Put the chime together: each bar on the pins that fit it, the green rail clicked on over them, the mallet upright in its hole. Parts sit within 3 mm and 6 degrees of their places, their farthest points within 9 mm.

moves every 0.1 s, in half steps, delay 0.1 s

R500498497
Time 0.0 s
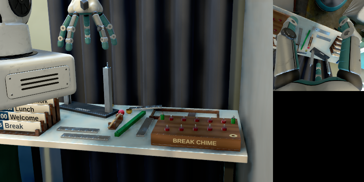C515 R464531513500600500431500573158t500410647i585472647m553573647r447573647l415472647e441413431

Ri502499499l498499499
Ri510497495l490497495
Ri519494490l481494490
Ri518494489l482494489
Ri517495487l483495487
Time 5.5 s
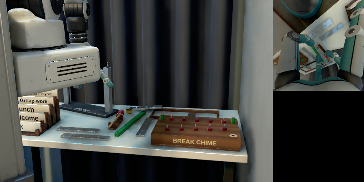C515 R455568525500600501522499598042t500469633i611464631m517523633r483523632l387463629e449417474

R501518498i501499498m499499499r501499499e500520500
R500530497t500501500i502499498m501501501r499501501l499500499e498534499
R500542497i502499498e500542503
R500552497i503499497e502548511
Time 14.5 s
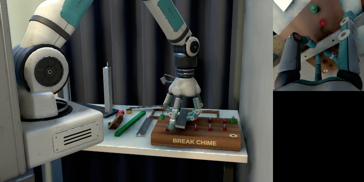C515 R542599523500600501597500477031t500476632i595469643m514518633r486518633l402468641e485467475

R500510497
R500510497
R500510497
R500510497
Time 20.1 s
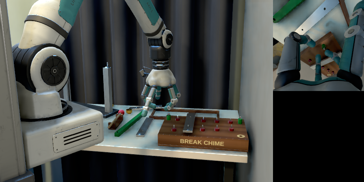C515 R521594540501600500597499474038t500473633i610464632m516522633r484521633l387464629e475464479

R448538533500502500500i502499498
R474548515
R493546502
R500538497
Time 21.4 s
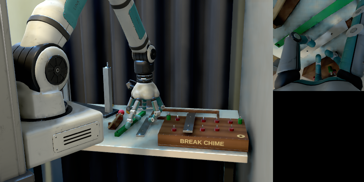C515 R510608547501600499596498472038t500473633i613463629m516522633r484521633l387464629e474470489

R500522500
R500528500500498500500
R501526498
R501522498
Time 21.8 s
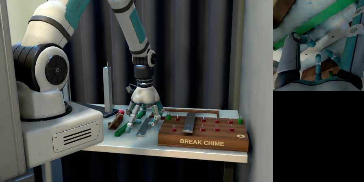C515 R510613548501600499596498473038t500473633i613463629m516522633r484521633l387464629e475472491

R500516497
hold
R500500497
Rt500501500m499498500r502499500
Rt500505500m497496500r504496500
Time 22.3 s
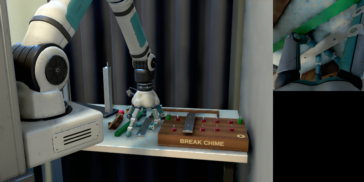C515 R510616548501600499596498473037t500474632i613463629m516522633r484521633l387464629e476474493

Rm497496500
Rt500499500m499498500r500499500
Rt500506496i498501502m497495496r504494495l503501502
Rt500513491i495502504m493490492r508489491l505501505
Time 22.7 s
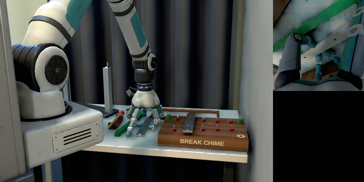C515 R510616548501600499596498473032t500475633i613463629m514519633r486520633l387464629e476474493

Rt500516488i493502506m491488489r510486488l506502505
Rt500515489i494502505m492488490r508487490l506502505
Rt500516489i494502505m494487491r506486491l506502505
Ri494502505m497487492r503486492l506502505
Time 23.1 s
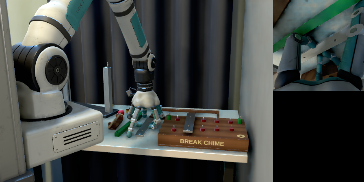C515 R510616548501600499596498473028t500477632i609465633m509519631r491519631l392465633e476474493

Rt500515490i494502505m498487493r502487493l506502505
R500498497t500514491m500488494r501488494l506502505
R500488497t500513491i494502505m501489495r500488494
R501472498t500512492i494502505r499488495l506502505
R501454498i494502505m502489495r498489495l506501504
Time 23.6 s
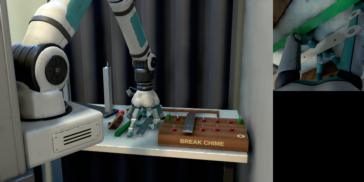C515 R510615548501600499596499473027t500476632i605466636m509519631r491519632l396467637e476472492

R504442495t500511492i496501503m503490496r497489495
R517430480501498498500t500511492
R535428464500496497500m503491496r498490495l503501502
R556442445500496497500t500511492r498490495l503502502
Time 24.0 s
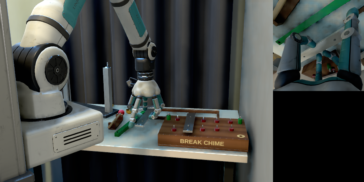C515 R511604546502600500596498473028t500476633i600467640m511518632r489518632l401467640e473467486

R571460436500496497500
R574474431498496496500l502501501
R569482434t500512492l502500501
R558490443
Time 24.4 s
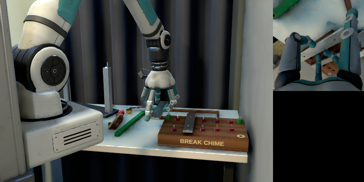C515 R525595534504600500597496476029t500475633i600468640m513518632r488518632l404469642e475462476

R546498455500498497500t500513491m500490495l502501501
R529508472
R514516485l502501501
R505512494l502500501
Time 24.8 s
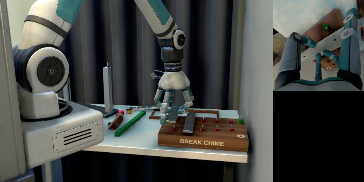C515 R535595524506600499597494478029t500476633i600468640m513518632r487518633l407470643e479463473

hold
hold
hold
hold
hold
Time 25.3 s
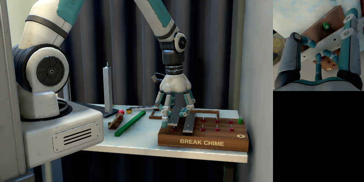C515 R536596524506600499597494478029t500476633i600468640m513518632r487518633l408470644e479463473

hold
R501506498
R502514497
R502516497m501490496r499489495
R500512497
R500510497
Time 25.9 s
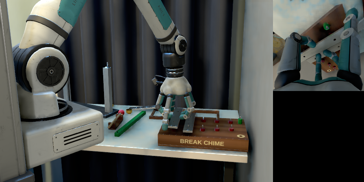C515 R536599524506600499597494478030t500476633i600468640m513518633r487518633l408470644e481464474

R500510497
R500510497
R500510497
Rt500512491m500491495r499490495
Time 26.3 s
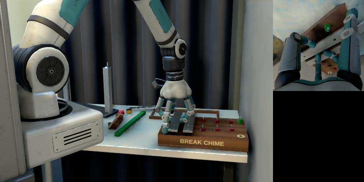C515 R536602524506600499597494478030t500476633i600468640m514518633r486518633l408470644e482465476

hold
R500500497500500500500
hold
hold
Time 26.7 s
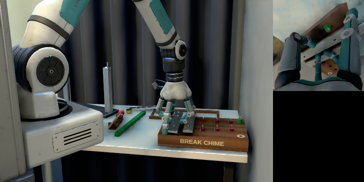C515 R536603524506600498597494478030t500476633i600468640m514518633r486518633l408470644e482466476

hold
R500500497t500507496m500495498r500495498
Rt500500501m500499500r501500500
Rt500499500m500501500r500501500
Rm501501500r499501500
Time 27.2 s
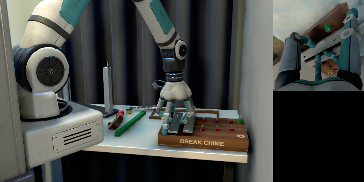C515 R536603524506600498597494478031t500475633i600468640m514518634r486518634l408470644e482466476

Rt500499499
Rt500499499m502502500r498502500
Rt500497500m503503500r498503500
Rt500498500m503504500
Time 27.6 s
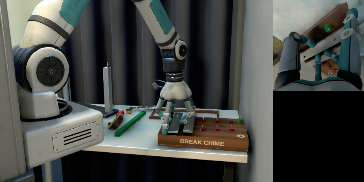C515 R536603524506600498597494478035t500473633i600468640m515519633r485519633l408470644e482466476

Rt500499500r498502500
Rt500501500
Rm501502501
Rr499501501
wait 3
Rm500502502r500501501
hold
hold
R500486497
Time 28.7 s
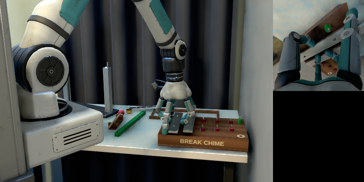C515 R536602524506600498597494478038t500473633i600468640m517521633r483521633l408470644e482466476

R496474499500498500500
R475472504500492500500i504499497m500501500r500501500l494498496
R450478510500482500500t500499500i506498495m500500499r500502499l488496492
R425488514499472502500i505498496l487496492
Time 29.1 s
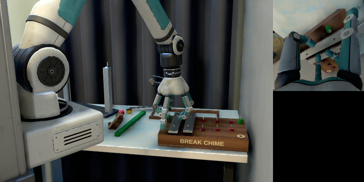C515 R531598525506600499599494484040t500473633i601467639m517523634r483522634l403468641e478462474

R410496517499462502500i510497492m500500499l487496491
R400502520499452504500l491497492
R397506521499446504500i507498494l494498495
R397508521499442504500i504499496
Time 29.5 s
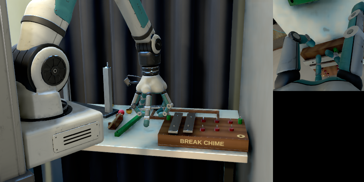C515 R513598529505600499599495513041t500472633i609465633m517523633r483523633l391464633e471460474

R397508521499440504500i503499497l496499496
R397508521500438503500i504499496
R397508518500436503500i504499496l497499497
R398508519499436504500
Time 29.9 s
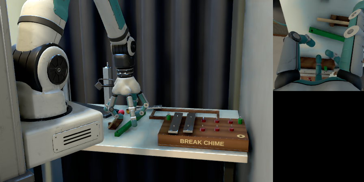C515 R490600534504600500583497555041t500472633i610465632m517523633r483523633l390464632e462458475

R397508521499438504500i504498496
R397508521500442503500
R398508519500446503500l497499497
R404508518500452503500i501500499
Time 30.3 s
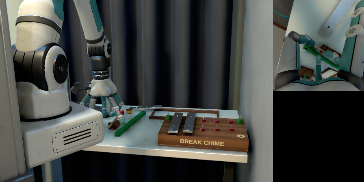C515 R468602539502600500550499586041t500472633i612463630m517523633r483523633l389464631e454458478

R411510519500460503500
R425512514500472503500
R443512510502480501500i502499498
R466516505502488501500
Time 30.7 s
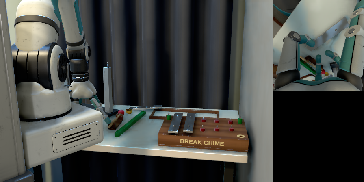C515 R450605542501600501526499597041t500472633i611464631m517523633r483523633l388464630e447459482

R483518502i502499498
R494512501
R501504498502500501500
hold
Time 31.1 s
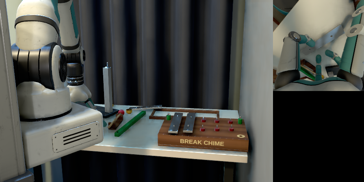C515 R447608543501600501522499598041t500472633i613463629m517523633r483523633l388464630e445461485

hold
hold
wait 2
R500510500
R499524502500498500500
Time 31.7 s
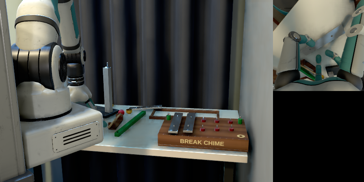C515 R447609543501600502522498598041t500472633i613463629m517523633r483523633l388464630e446461486

R499528502
R500526500
R501522498500500500500
R501516498
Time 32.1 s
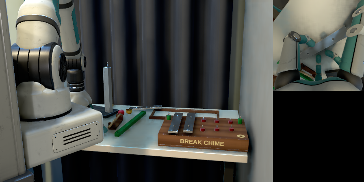C515 R447615544501600501521499598041t500472633i613463629m517523633r483523633l388464630e446465491

R501506498
hold
R500500497t500502500m499498500r501498500l499500499
Rt500505500m497496500r503496500
Rr503496500
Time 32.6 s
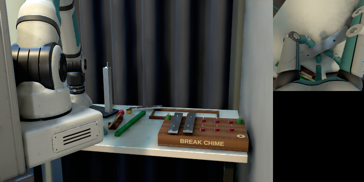C515 R447616544501600501521499598040t500472633i613463629m517523633r484523633l388464630e446465492

Rt500504500m497496500r503496500
Rt500499500m499500500r501498500
Rt500506496i498501502m496495496r504494496l499500499
Rt500513490i496502504m492489491r508489491l502500502
Rt500518487i493502506m490486488r510486488l505501504
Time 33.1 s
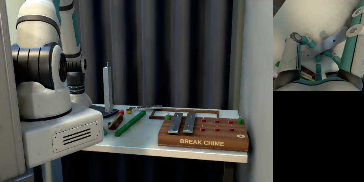C515 R447616544501600501521499598031t500476632i613463629m514519633r486519633l390464632e446465492

Ri493502506l506502505
Rt500518488i494502505m492485489r508485489l507502505
Rt500517488i494502505m495485490r505485490
Rt500516488i494502505m497485491r503486491l506502505
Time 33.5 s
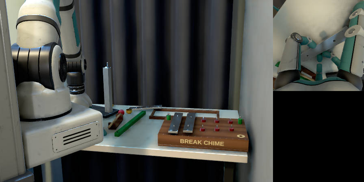C515 R447616544501600501521499598028t500477632i609465633m509519631r491519631l392465634e446465492

Rt500515489i493502505m498486492r502486492l506502505
R501498498t500514490i492502506m500487493r501487493
R501486498r500487493l507502505
R501472498t500513491i494502505m501487494l507502505
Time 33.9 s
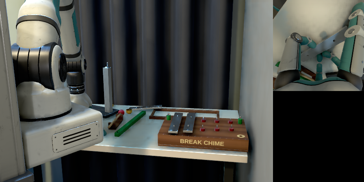C515 R447616544500600501521499598027t500477632i607465634m509519631r491519632l394466635e446465492

R501454498500496500500i494502504m502487494r499487494
R505442496500488500500r498487494l504501502
R529434492500482500500m502487494l504501502
R558436486500476500500i496501502m502488494r498488494l504501502
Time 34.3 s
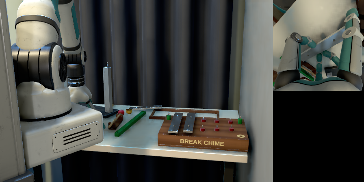C515 R447607544500600501517499599028t500476633i599468640m511518632r490518632l401468640e446461485

R583450482500470503500t500513490i495502503l505502503
R597466480499466502500i495502503r498489494l505502503
R600478480500464500500i496501502m502489495
R594484481500462500500
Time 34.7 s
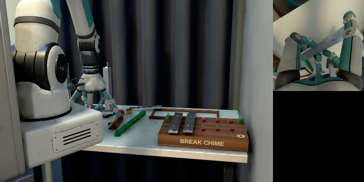C515 R463597541499600501496499600029t500475633i594470643m512518632r488518632l407470644e452456475

R590488480500462500500
R589490481500462500500t500515489i498501501m500488494r500489494
R587490480500462500500
R584490481503464500500
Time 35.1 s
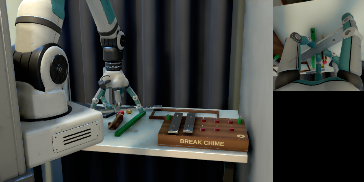C515 R483594537498600501468499595029t500476633i591470644m513518633r487518632l409470645e459456473

R582490481503464500500
R582492481500462500500
R582490484500462500500
R583490482501462498500
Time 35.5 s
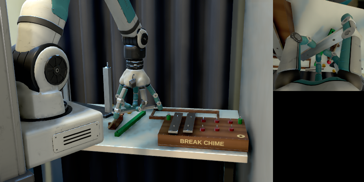C515 R501593533497600501444497583029t500476633i590471645m513518633r487518632l409470645e465457472

R584490481503464500500
R584490481502464501500
R589490481502462501500t500514490i499500500m501488494r499489495
R591490478501462498500
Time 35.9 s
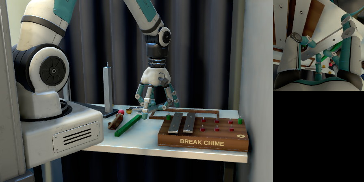C515 R520591530495600501423496564029t500476633i590471645m513518633r487518632l409470645e473460472

R597490477501464498500
R601490478503464500500
R601494478502466501500
R594500478502472501500
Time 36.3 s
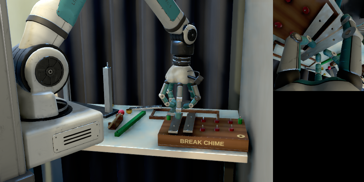C515 R540589525495600501409495540030t500476633i589471645m514517633r486518633l409470645e483464472

R573514482501478498500
R548524489501484498500
R524530495501492498500
R507528498501496498500
